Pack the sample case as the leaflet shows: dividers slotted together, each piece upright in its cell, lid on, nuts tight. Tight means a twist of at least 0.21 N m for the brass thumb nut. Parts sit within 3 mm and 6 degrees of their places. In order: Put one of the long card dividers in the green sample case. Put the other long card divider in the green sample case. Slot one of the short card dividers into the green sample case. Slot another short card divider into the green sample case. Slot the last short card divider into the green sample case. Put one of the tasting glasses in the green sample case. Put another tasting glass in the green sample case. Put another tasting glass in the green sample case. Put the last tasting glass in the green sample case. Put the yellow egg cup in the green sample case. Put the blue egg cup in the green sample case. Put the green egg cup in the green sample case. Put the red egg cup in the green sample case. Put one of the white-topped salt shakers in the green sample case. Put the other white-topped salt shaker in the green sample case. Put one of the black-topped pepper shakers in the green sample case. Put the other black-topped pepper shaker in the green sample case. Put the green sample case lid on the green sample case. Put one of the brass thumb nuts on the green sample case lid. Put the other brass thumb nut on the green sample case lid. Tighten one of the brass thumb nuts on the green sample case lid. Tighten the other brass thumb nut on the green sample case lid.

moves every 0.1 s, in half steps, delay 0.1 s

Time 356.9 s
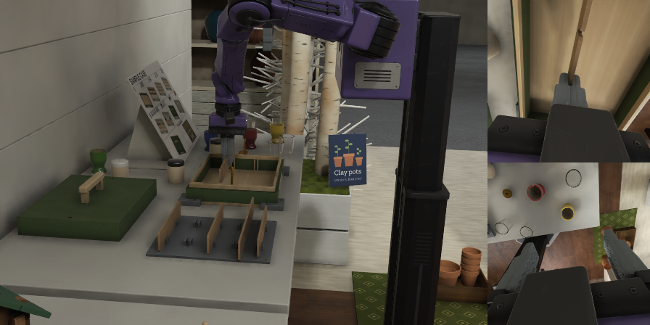C516 R521553780500600500509500600094e595530802 L492616655500600500599500489003e505508591

L499508501
L499508501
L496506502
L496502502
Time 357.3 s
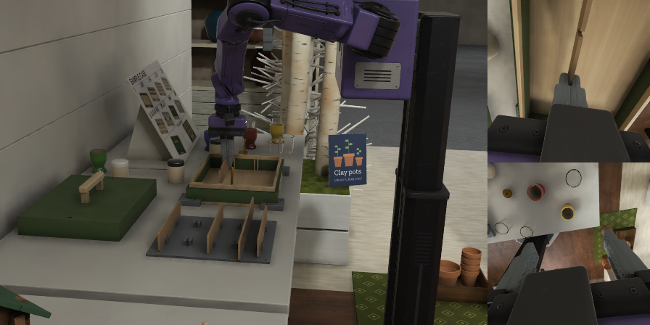C516 R521553780500600500509500600094e595530802 L492616655500600500599500489003e505508592

L493502502
L492502500
L490502502
L494502500
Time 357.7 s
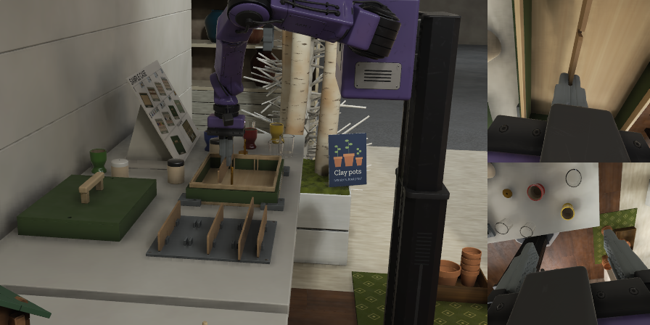C516 R521553780500600500509500600094e595530802 L491617655500600500599500489003e505508592

L497500500
L500502500
L504502498
L507502498
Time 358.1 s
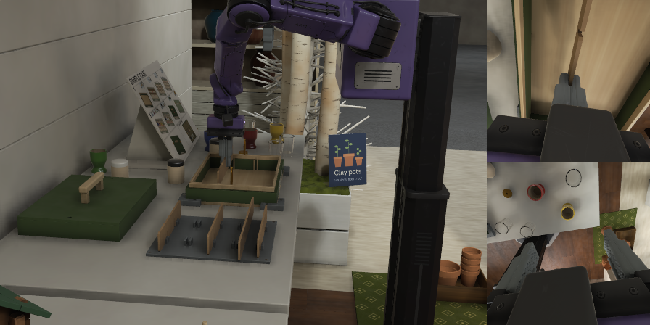C516 R521553780500600500509500600094e595530802 L491617655500600500599500489003e505509592

L508500500
L508500500
hold
L506502500
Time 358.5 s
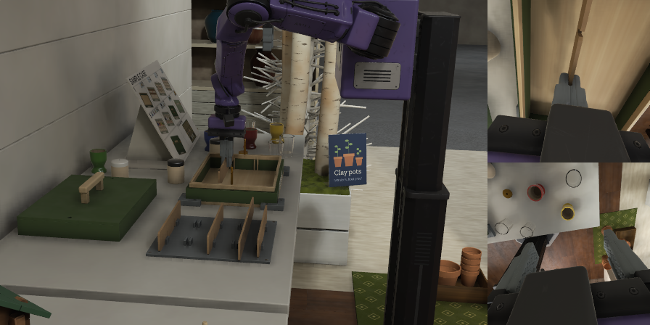C516 R521553780500600500509500600094e595530802 L491617655499600500599501489003e505508592

L500502500
hold
hold
hold
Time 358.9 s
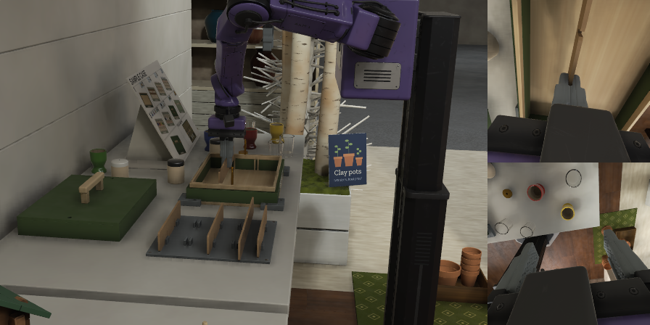C516 R521553780500600500509500600094e595530802 L492617655500600500599500489003e504508592

L500512500e497514500
L500522500
L500532500
L500534500
L500530500
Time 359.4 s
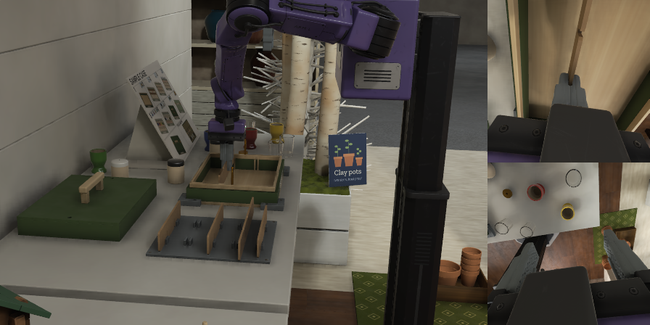C516 R521553780500600500509500600094e595530802 L491620655500600500599500489003e504511593

L500522500
L499514499
hold
hold
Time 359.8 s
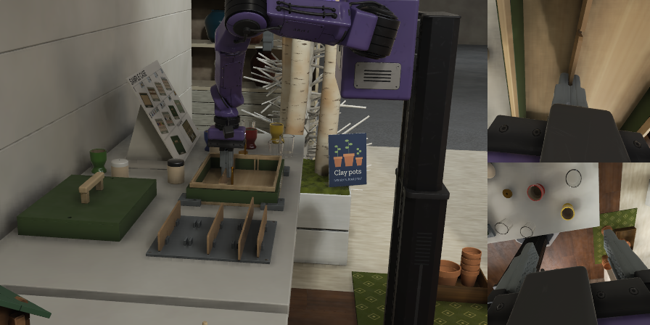C516 R521553780500600500509500600094e595530802 L491625655500600500599500489003e503514594

L500502500500500500519
hold
hold
hold
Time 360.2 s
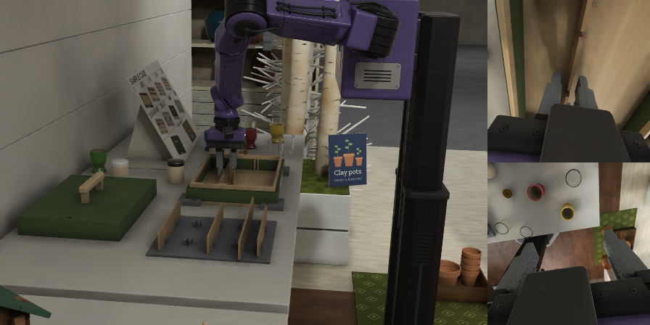C516 R521553780500600500509500600094e595530802 L491625655500600500599500489022e503514594

L501498501
L503490500
L501478499
L500460500e507478484
L499444499
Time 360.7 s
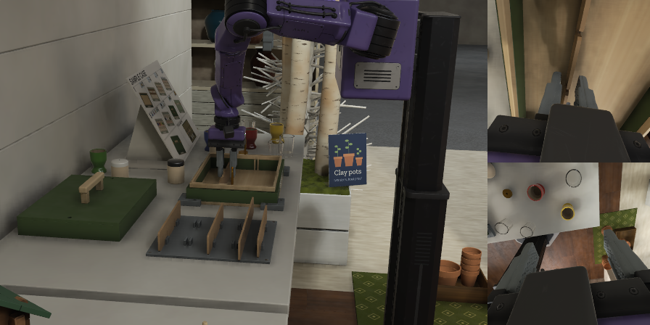C516 R521553780500600500509500600094e595530802 L491624655500600500599500489022e503513594

L500430494
L504424484
L509430453e531456441
L513442419e544464410
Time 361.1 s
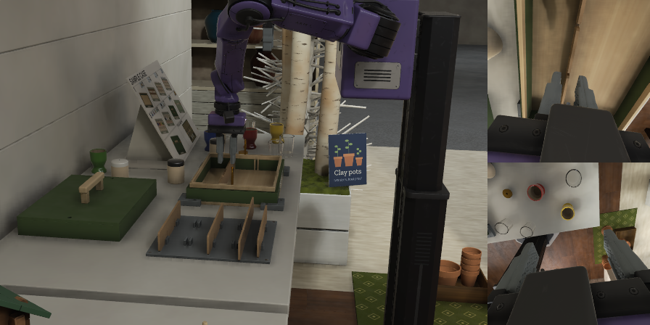C516 R521553780500600500509500600094e595530802 L492613654500600500599500489022e506506590

L517454389e558474389
L522460375e573480379
L523464368e586490377
L525466369e598502376
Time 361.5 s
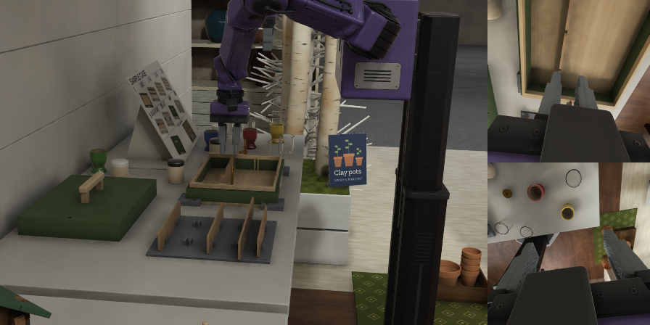C516 R521553780500600500509500600094e595530802 L493605641499600500599501489022e515500573

L525470369e611518379
L525478366e624538383
L524492363e636566392
L523502365e650602400
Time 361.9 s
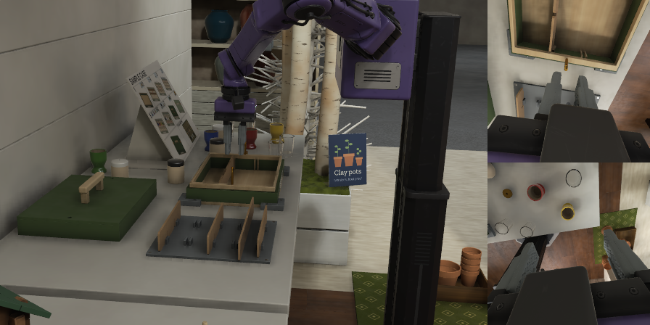C516 R521553780500600500509500600094e595530802 L498598616499600501599501489022e533503551

L523512376
L522518389e649682453
L522524392e644686487
L524528379
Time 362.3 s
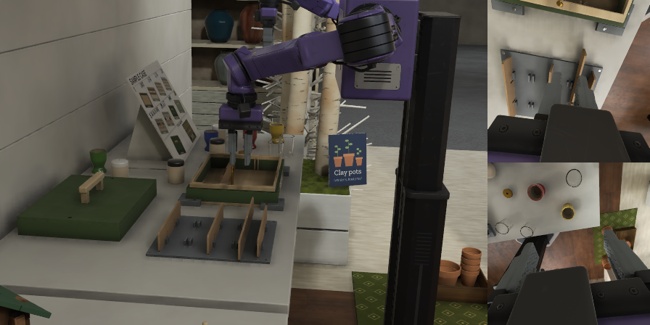C516 R521553780500600500509500600094e595530802 L501598597499600501599501489022e560526536

L523532373496500499500
L525536378
L521544402e570552528
L515552432e544538523
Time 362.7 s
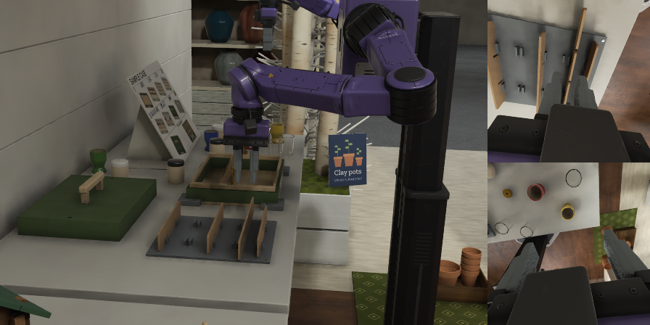C516 R521553780500600500509500600094e595530802 L505603575499600501599501488022e581549540

L507548463e522526515
L502532483
hold
hold
